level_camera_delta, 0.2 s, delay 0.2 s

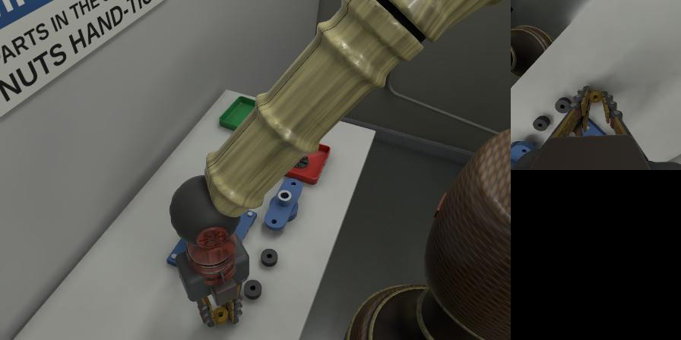R -57 646 277, 0 100 -1, -89 -1 -45, 23. Camera 670, 0 73 68, 100 0 0

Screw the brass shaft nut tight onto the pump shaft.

R499439500500497500495
